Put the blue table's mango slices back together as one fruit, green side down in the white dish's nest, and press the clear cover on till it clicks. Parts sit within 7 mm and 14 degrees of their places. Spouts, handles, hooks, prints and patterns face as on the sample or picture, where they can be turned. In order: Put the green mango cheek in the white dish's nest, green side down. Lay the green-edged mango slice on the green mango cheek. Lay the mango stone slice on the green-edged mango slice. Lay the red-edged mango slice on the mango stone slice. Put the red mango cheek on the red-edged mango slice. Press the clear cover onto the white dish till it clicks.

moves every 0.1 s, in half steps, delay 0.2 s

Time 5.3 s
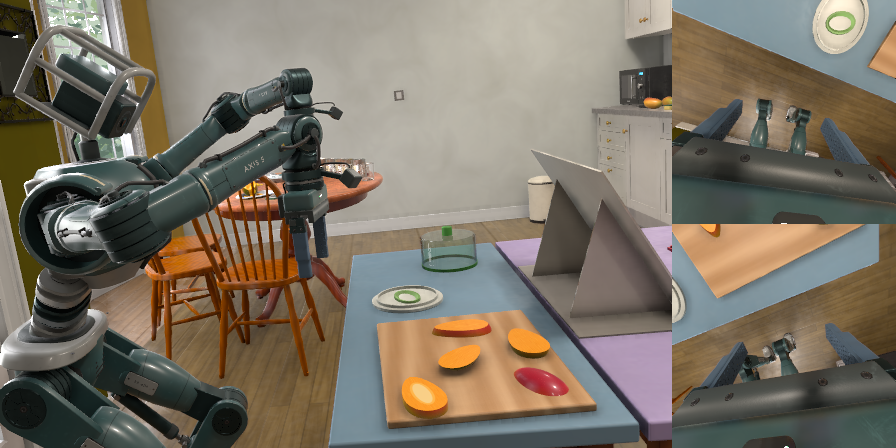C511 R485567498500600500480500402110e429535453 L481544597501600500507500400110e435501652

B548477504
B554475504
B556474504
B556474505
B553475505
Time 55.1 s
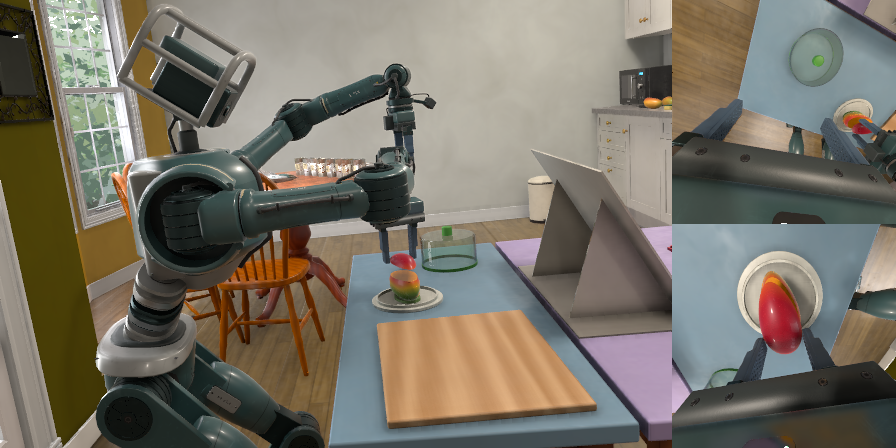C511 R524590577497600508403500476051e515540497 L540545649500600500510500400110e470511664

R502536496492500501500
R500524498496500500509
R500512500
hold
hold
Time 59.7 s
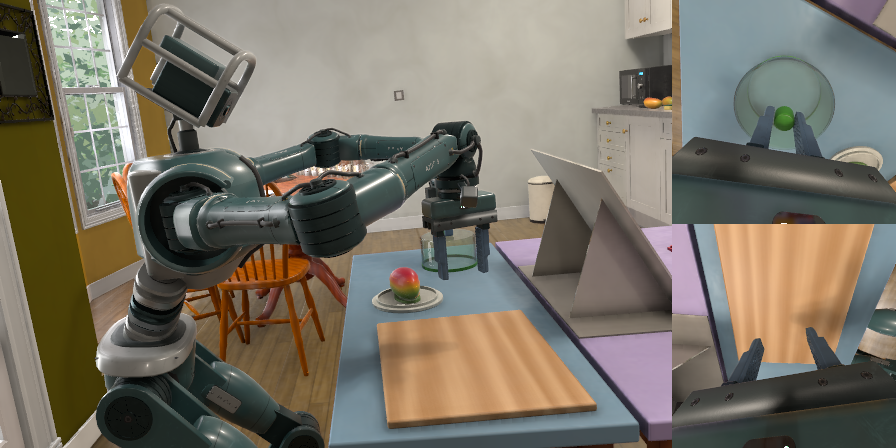C511 R544577495500600500403500476060e493537441 L561592633500600501509501400027e489530652

L500500500500500500497
hold
L500500500500500500497
L500496500500500500497
L500480500500500500497e500482496
L500460496500500500497e499474494
L492430483500500500497
L481410464
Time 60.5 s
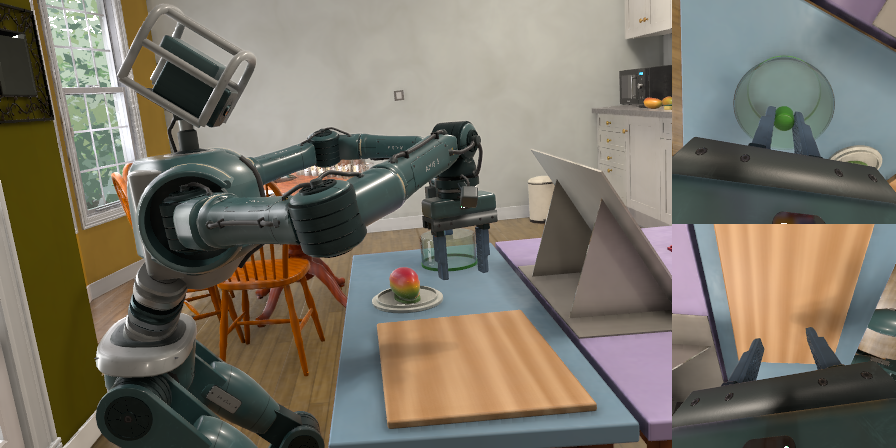C511 R544577495500600500403500476060e493537441 L561589633499600501509501400025e489527651

L466416435
L451438408
L442462393
L439480387500500500500
L437494383e504474478
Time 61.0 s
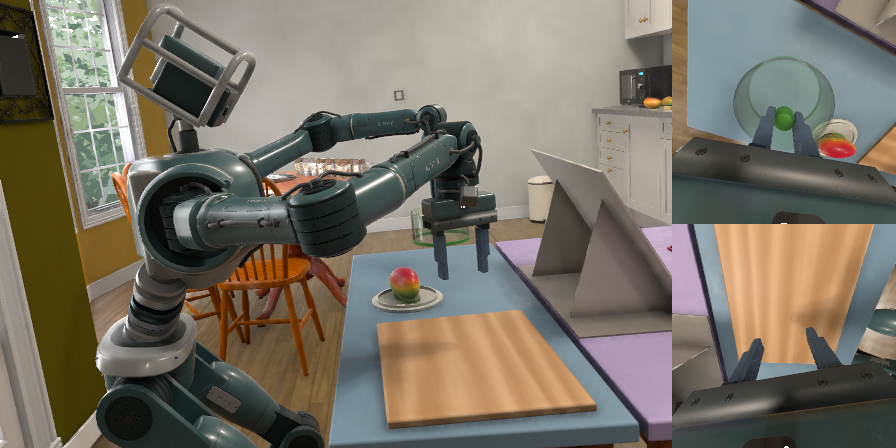C511 R544577495500600500403500476060e493537441 L551569613500600501510501400025e486517650

L437498383
L437500383
L441502389
L449504404
L459506424e512486461
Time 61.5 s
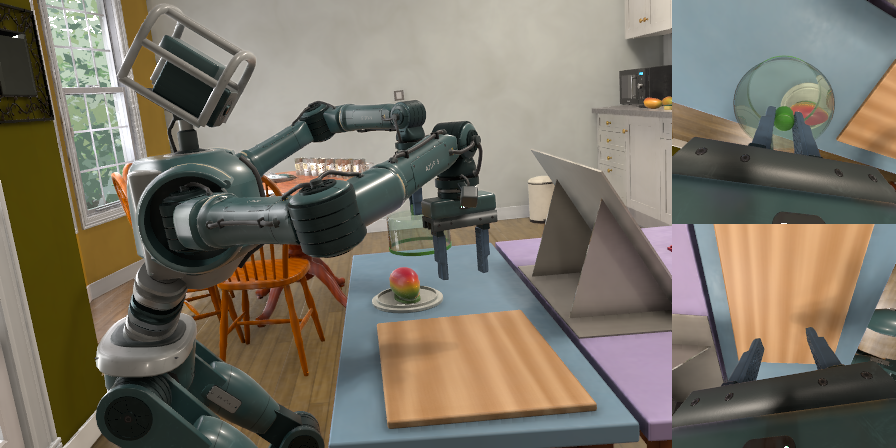C511 R544577495500600500403500476060e493537441 L534568582500600501510501400025e489511641

L473508450
L486510475
L495508490
hold
hold
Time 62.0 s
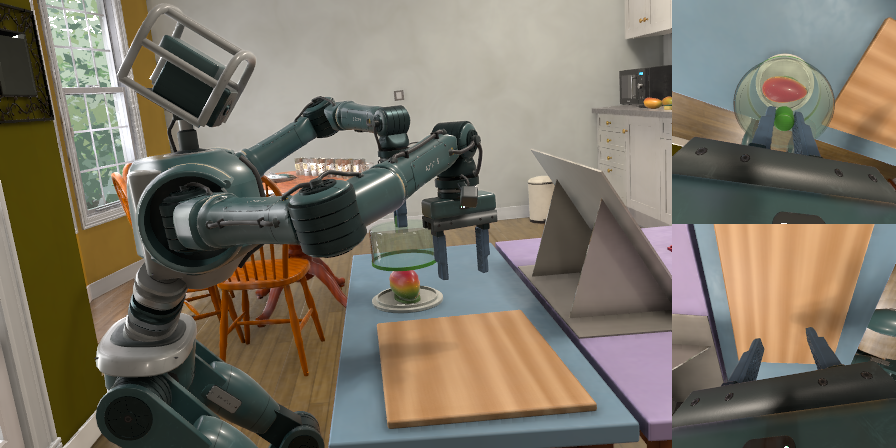C511 R544577495500600500403500476060e493537441 L527570570500600501510501400025e491510635

hold
L501526506494500499500
L499552512490500499500
L500568516486500499500
L499566514486500499500
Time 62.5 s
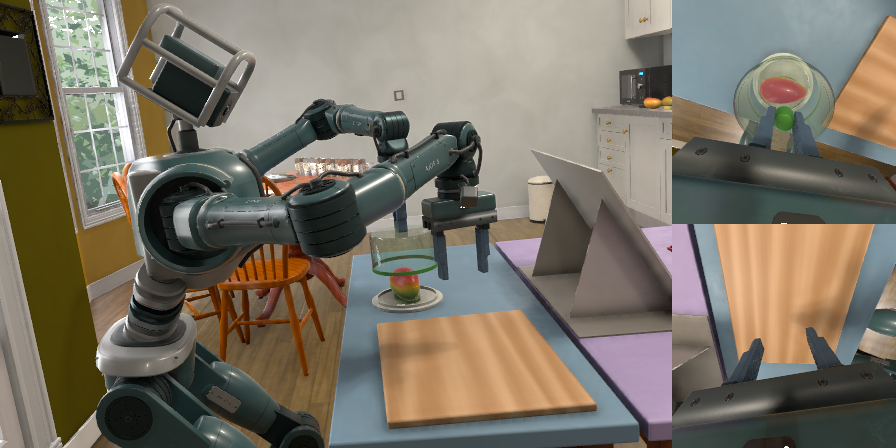C511 R544577495500600501403500476060e493537441 L527576571501600497509497401025e492513638

L499550508492500499500
L500530500
L501516490502500500500
L500510484506500501500
L501508486512500501500
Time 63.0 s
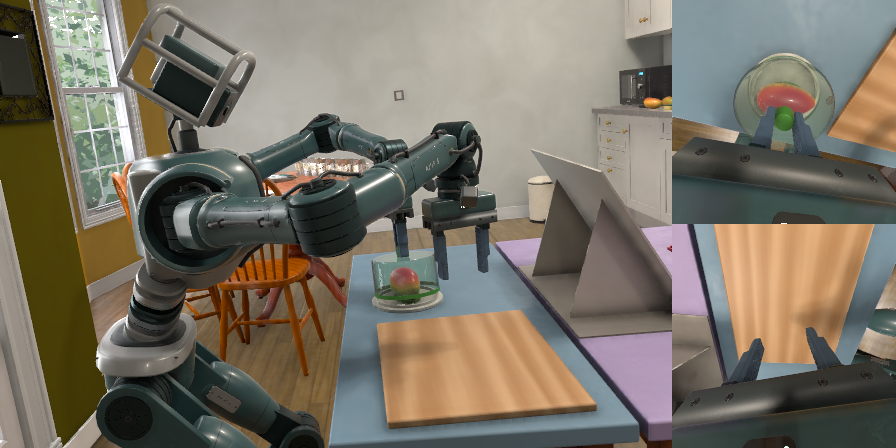C511 R544577495500600500403500476060e493537441 L527588571501600491509491401025e492520642

L503512488516500500500e514486458
L501516494
L500522500
L500534502
L502544502
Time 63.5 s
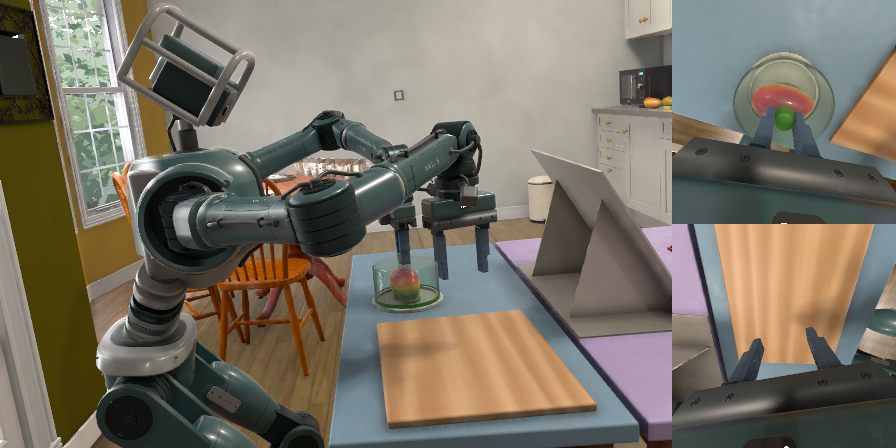C511 R544576495500600500403500476060e493537441 L527590570501600500509500400025e495518635

L502546502
hold
hold
L502540502
L502524502
L502508502
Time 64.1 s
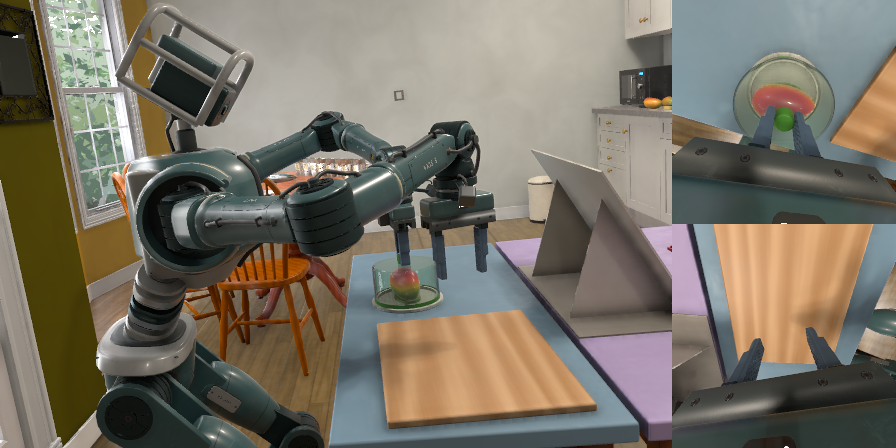C511 R544576495500600500403500476060e493537441 L527590570501600500509500400025e495519635

L502494502
L502482502
L502480500
hold
hold
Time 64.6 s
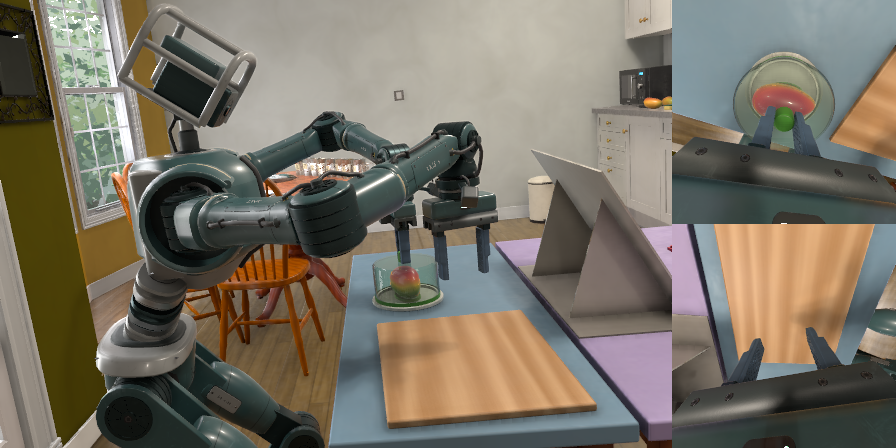C511 R544576495500600501403500476060e493537441 L528588570500600500509500400025e495518635

hold
L498504500
L498510500
L500508500
L500502500502500500510
L500498500502500500507
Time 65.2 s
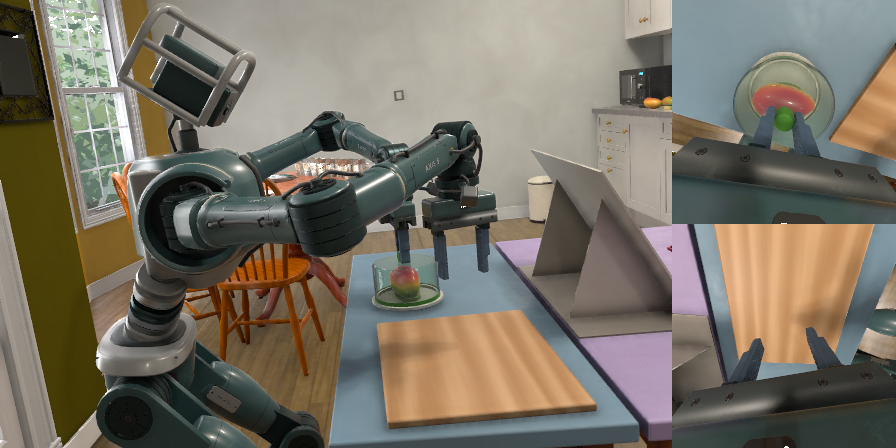C511 R544576495500600500403500476060e493537441 L527590570500600500509500400025e495519635

L500496500
hold
hold
hold
hold
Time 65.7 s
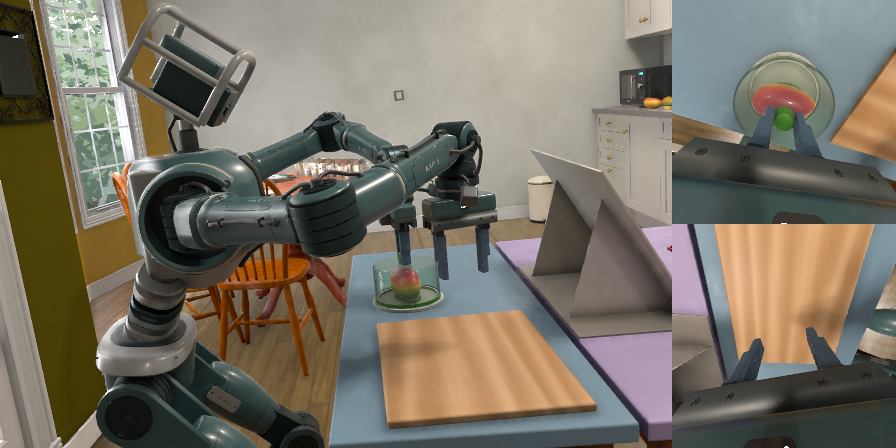C511 R544576495500600500403500476060e493537441 L528589570501600500509500400032e495519635

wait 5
L498500500
hold
hold
hold
L500482500
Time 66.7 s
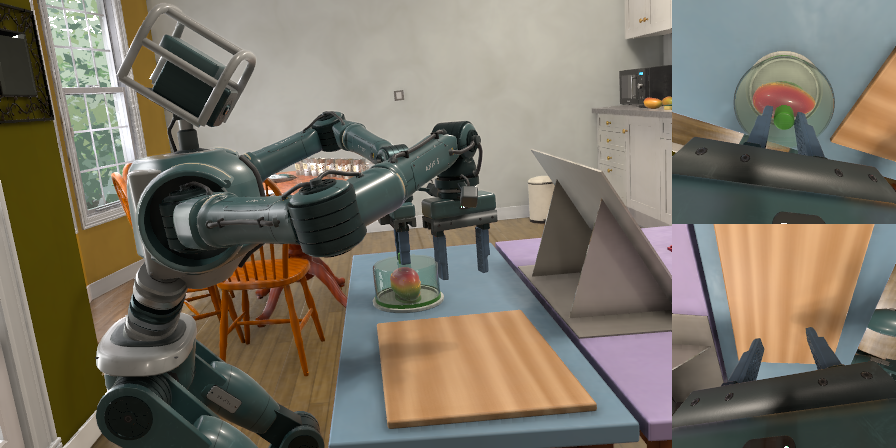C511 R544577495500600500403500476060e493537441 L527589570500600500509500400032e495519635

L498458504500500500538
L494430521e478464520
L486416542e465458537
L478430560e457470556
L473454573e454486565
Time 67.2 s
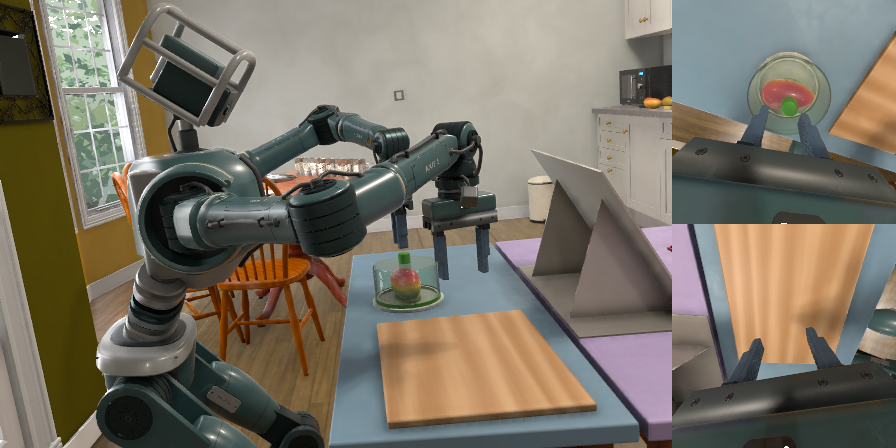C511 R544577495500600501403500476060e493537441 L526576574501600500510500400050e490512640

Re498492500 L478474562e461494554
L486486542
L494494519
hold
hold
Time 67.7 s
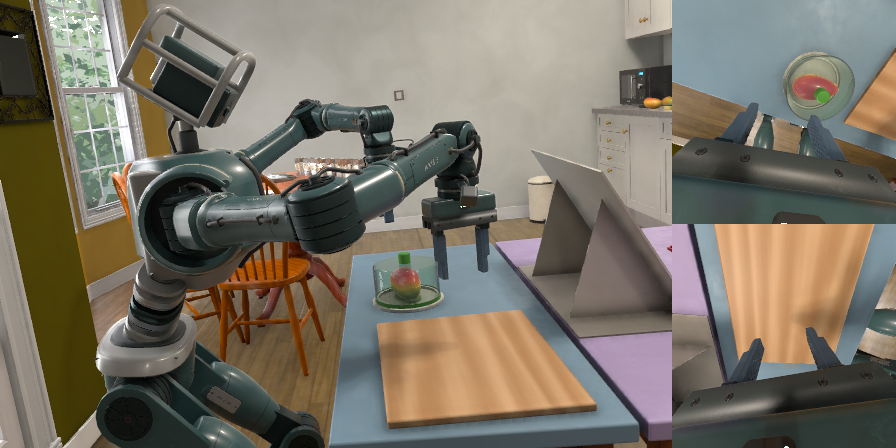C511 R544576495500600500403500476060e493536441 L521569588501600500509500400070e482510651

hold
hold
hold
hold
hold
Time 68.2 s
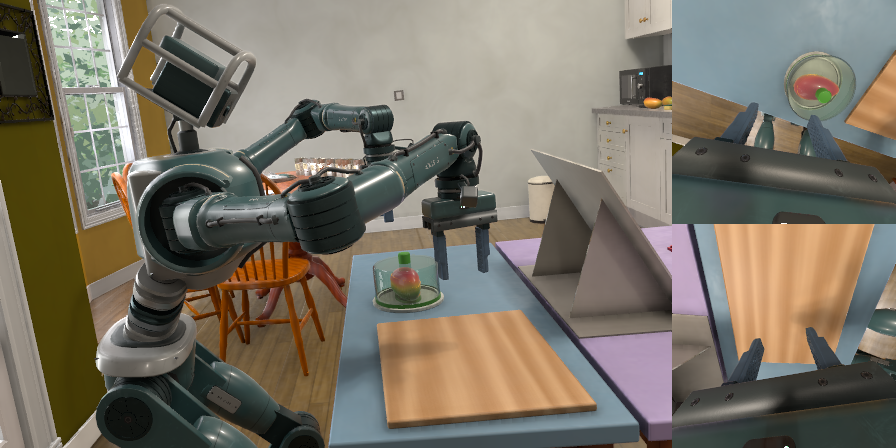C511 R544577495500600500403500476060e493536441 L521569588500600500509500400070e482510651

hold
hold
hold
hold
hold
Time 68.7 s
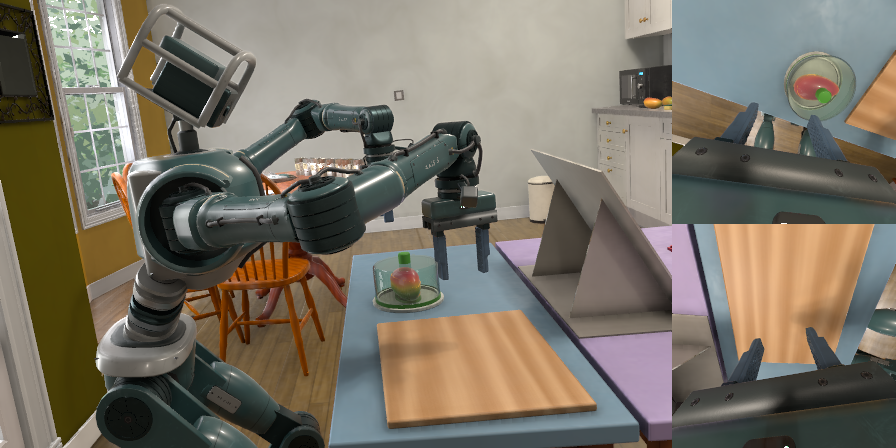C511 R544577495500600500403500476060e493536441 L521569588500600500509500400070e482510651

done
